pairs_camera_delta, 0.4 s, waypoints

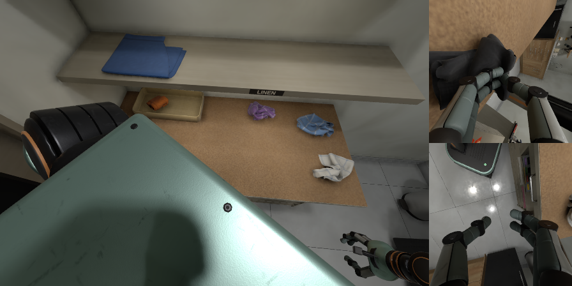R 448 359 540, -5 39 92, 27 -88 39, 32, tips 0 -25 145, 12 24 147, -12 24 146. L -269 115 822, 69 64 33, 51 -11 -85, 0, tips 0 8 144, 12 -3 146, -12 -4 147. Base. Head 40 62. Camera 1633, 0 -47 -88

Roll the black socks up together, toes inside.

R: position x=+0 y=+0 z=+0 grip=+1 thumb thumb_x=+0 thumb_y=+0 thumb_z=+0 index index_x=+0 index_y=+0 index_z=+0 middle middle_x=+0 middle_y=+1 middle_z=+0 | L: position x=-6 y=-1 z=+7 thumb thumb_x=+0 thumb_y=-22 thumb_z=-13 index index_x=+0 index_y=+17 index_z=-9 middle middle_x=+0 middle_y=+20 middle_z=-11 | base forward=+0 left=+0 turn_left=+0.0
